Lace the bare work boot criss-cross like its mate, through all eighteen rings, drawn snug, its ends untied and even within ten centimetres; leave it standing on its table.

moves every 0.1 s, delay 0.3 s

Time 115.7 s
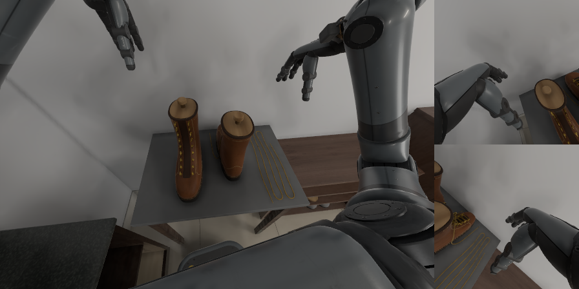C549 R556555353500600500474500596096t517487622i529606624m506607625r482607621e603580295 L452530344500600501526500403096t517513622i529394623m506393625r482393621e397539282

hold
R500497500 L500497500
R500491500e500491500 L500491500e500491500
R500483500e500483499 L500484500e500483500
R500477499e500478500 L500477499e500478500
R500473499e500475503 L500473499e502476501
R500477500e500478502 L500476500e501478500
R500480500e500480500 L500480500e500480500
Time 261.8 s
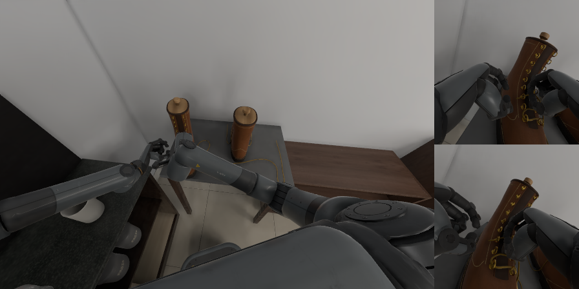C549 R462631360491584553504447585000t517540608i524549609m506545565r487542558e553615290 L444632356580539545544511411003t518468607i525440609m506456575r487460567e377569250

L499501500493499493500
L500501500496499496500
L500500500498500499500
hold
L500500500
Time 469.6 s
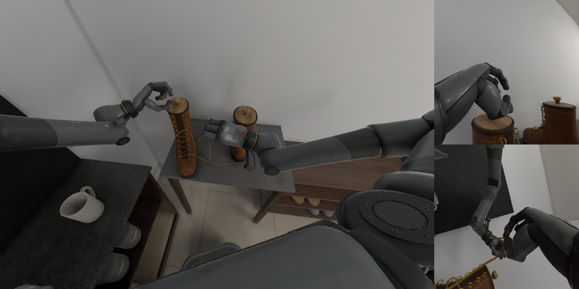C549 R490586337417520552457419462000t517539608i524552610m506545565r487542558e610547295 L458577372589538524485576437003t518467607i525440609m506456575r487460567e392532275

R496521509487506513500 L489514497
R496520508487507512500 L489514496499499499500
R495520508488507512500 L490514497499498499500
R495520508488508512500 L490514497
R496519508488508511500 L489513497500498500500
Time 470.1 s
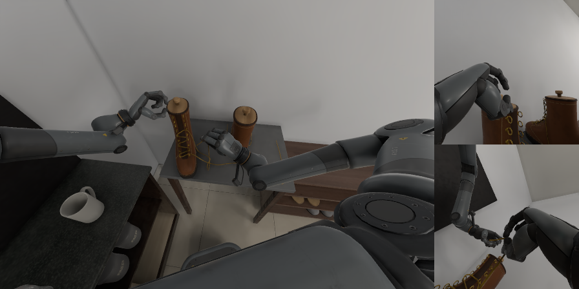C549 R489597340419511557478404486000t517539608i524552610m506545565r487542558e604563301 L452585370589537526487576436003t518467607i525440609m506456575r487460567e390537274

R496518508488509511500e484525503 L489514497499498500500
R495517508488509512500 L489514497
R494515509487509511500 L489514497499499500500e500504500
R493512510487510511500 L490514497e499507500
R491508510488510510500 L490513497500499499500e496512496
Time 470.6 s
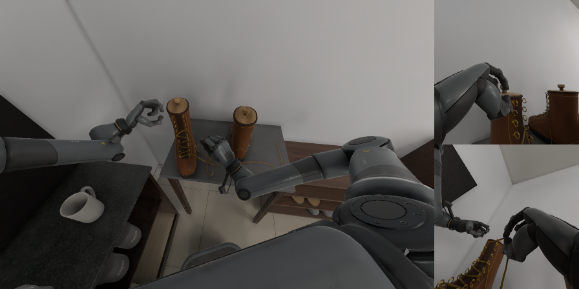C549 R487608345426507567500401510000t517539608i524552610m506545565r487542558e595578304 L446592369588537529490575434003t518467607i525440609m506456575r487460567e388541273

R488503511488510510500 L489514497499498499500e495514495
R487500513488511510500 L489514497
R486498513488511510500 L489513497499499500500
R486496513488511509500 L489513497
R486496514488512509500 L490514497500499500500
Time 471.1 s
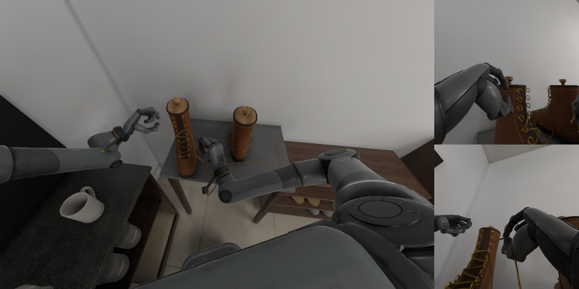C549 R483614351437509577524408530000t517539608i524552610m506545565r487542558e585591304 L440600367588537531492574433003t518467607i525440609m506456575r487460567e386546272

R485496513489511509500e472512501 L493513498499498500500
R484496512490510508500 L497511501
R483495510492508506500 L503507505
R481495507494506503500 L510504508
R482495505497503501500 L516502511
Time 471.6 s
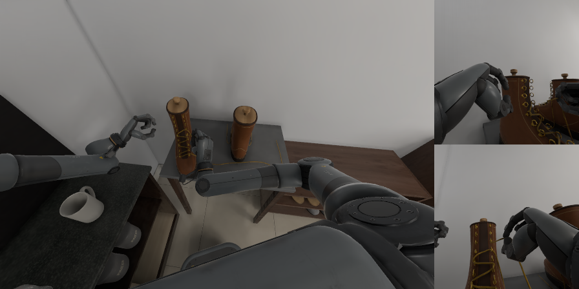C549 R476613358453516586548422541000t517539608i524552610m506545565r487542558e572600304 L434607366587537532494573432003t518467607i525440609m506456575r487460567e386550272

R486496503 L517501512
R491498501 L514500510
R495499500 L510500506
L506500503
hold
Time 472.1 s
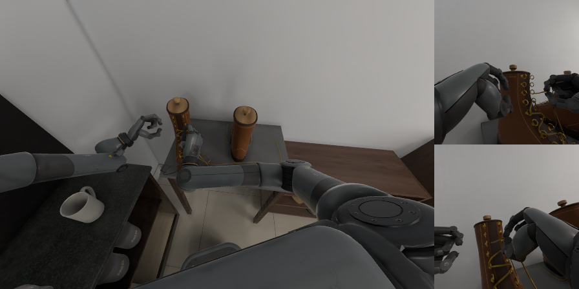C549 R467611362460522589556429543000t517539608i524552610m506545565r487542558e560603304 L440610371587537532494573431003t518467607i525440609m506456575r487460567e390554275

hold
hold
hold
hold
hold
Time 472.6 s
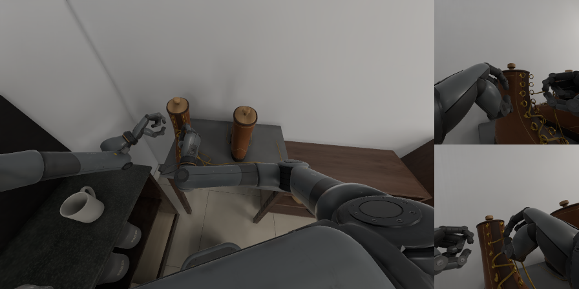C549 R465611363460522589556429543000t517539608i524552610m506545565r487542558e559603304 L443610373587537532494573431003t518467607i525440609m506456575r487460567e391555277

hold
hold
hold
R503500501499499502500
R505501503499499503500
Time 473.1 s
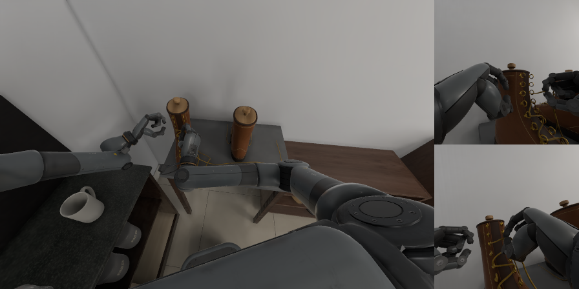C549 R465611363459522589556429543000t517539608i524552610m506545565r487542558e559603304 L443610372587537532494573431003t518467607i525440609m506456575r487460567e391555277

R505501506499498504500
R504501508500498503500
R502501508500499502500
R499501507
R498501504e497497503
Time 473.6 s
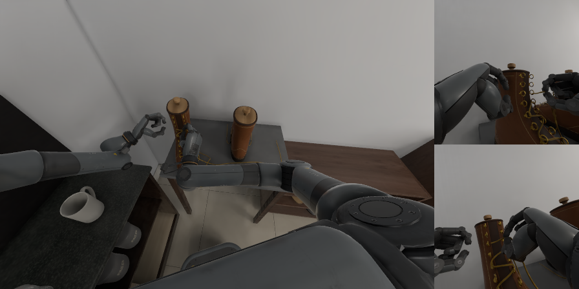C549 R467611364457521588558432545000t517539608i524552610m506545565r487542558e560603304 L443610372587537532494573431003t518467607i525440609m506456575r487460567e391555277

R499500502
R500500501
hold
hold
hold
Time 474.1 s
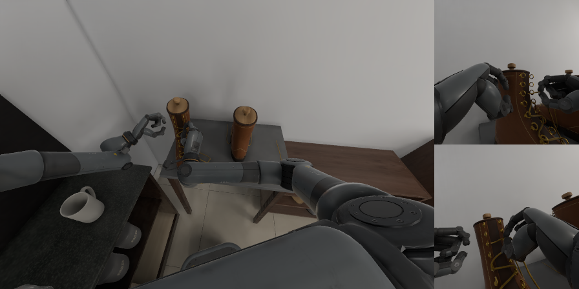C549 R467612367456520587559433545000t517539608i524552610m506545565r487542558e560602305 L443610372587537532494573431003t518467607i525440609m506456575r487460567e391555276

L500500500503498500500
R499499501 L500500499505496500500
R498499502 L500500497509494499500e498505497
R497499502 L501500495513492499500
R497500501 L502501495515491499500
R496500501 L502501495515490499500
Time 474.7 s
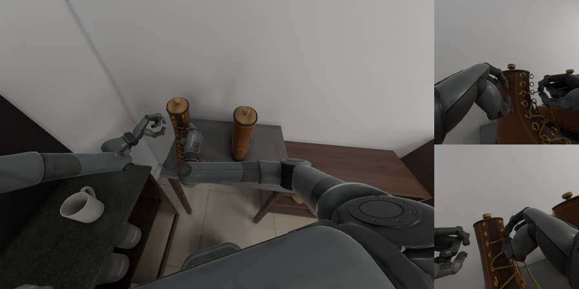C549 R467612367456520587559433545000t517539608i524552610m506545565r487542558e560602305 L442610372586536536496575434003t518467607i525440609m506456575r487460567e390556276

R496500501 L502501495516490498500
R496500501 L501501495516490498500
R495500502 L501501495514491499500e505516502
R494500502 L502501496512492499500
R494500502 L501501498508495499500
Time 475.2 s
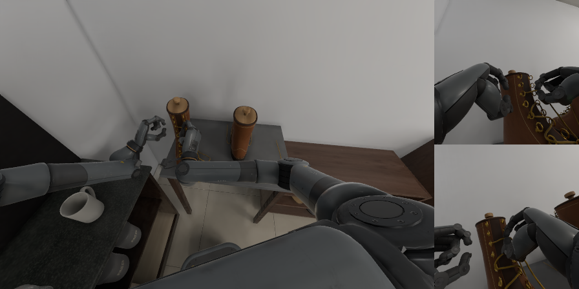C549 R465611368456520588559433545000t517539608i524552610m506545565r487542558e558602305 L443610371578521559508590457003t518467607i525440609m506456575r487460567e389563274

R493501503t501504497 L501501499505497499500
R493501503t501503498i500496498m500499501r500500501
R494501502m500499502r500499502
R496500502m500499503
R497500501r500499502
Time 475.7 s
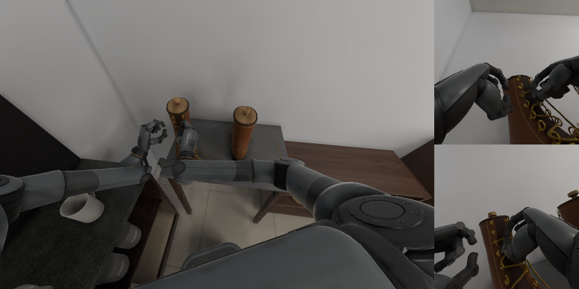C549 R461612370456520588559433545000t517539608i524552610m506545565r487542558e555602305 L443610370570507571514596477003t518467607i525440609m506456575r487460567e391569274

hold
hold
hold
L503500500501498502500t500499500i500501500
L507500501501495503500t500496499i500503499m500500498r500500498
